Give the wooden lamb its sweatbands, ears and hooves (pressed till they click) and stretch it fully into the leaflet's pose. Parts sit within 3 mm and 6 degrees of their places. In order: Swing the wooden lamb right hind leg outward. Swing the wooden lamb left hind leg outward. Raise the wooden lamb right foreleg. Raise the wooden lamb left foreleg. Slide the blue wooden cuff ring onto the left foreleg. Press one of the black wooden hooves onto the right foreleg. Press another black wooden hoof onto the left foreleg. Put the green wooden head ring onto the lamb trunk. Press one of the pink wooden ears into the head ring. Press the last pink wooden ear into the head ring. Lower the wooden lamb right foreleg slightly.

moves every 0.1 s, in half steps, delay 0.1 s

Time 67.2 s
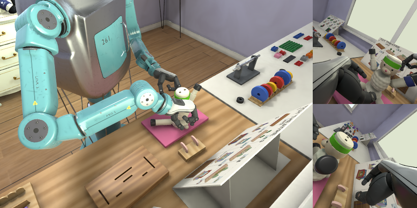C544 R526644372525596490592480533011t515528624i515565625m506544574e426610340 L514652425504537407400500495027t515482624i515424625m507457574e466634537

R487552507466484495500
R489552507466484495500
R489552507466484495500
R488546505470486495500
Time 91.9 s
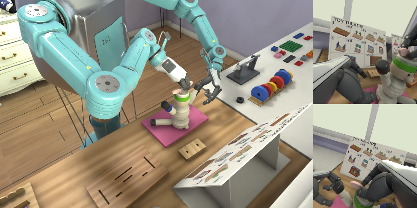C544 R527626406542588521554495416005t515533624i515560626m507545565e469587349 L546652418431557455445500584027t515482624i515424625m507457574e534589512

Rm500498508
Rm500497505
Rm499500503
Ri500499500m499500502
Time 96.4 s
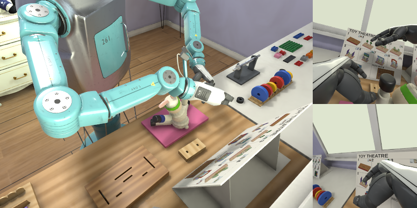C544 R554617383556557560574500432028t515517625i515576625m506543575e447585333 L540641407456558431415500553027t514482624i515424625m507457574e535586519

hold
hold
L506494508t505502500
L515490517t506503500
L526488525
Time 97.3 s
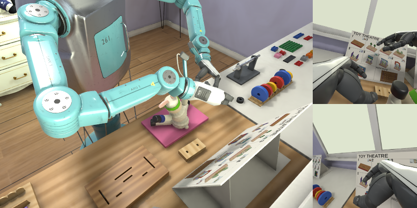C544 R554617383556557560574500432028t515517625i515576625m506543575e447585333 L549639411456557431415500553028t516483624i515424625m507457574e536581521

L574500490
L561500492
L542500494
L520500496
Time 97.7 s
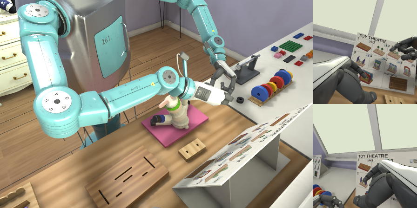C544 R554617383556557560574500432028t515517625i515576625m506543575e447585333 L563638410456557431416500554028t516483624i515424625m507457574e537580513

L506500500
hold
L500500500
hold
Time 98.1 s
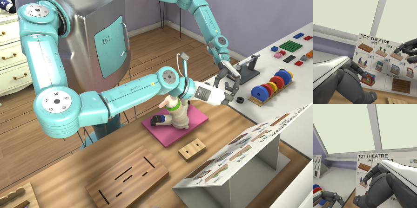C544 R554617383556557560574500432028t515517625i515576625m506543575e447585333 L565638410456557431415500553028t516483624i515424625m507457574e537579513

hold
hold
hold
hold
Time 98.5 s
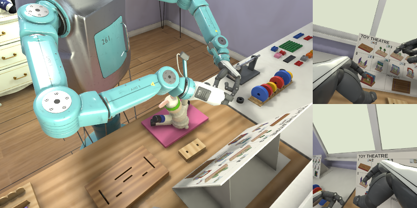C544 R554617383556557560574500432028t515517625i515576625m506543575e447585333 L565638409456557431415500553028t516483624i515424625m507457574e537580513

hold
hold
hold
hold
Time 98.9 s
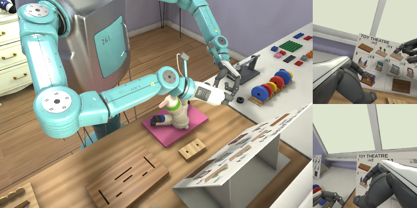C544 R554617383556557560574500432028t515517625i515576625m506543575e447585333 L565638409456557431415500553028t516483624i515424625m507457574e537580513

done
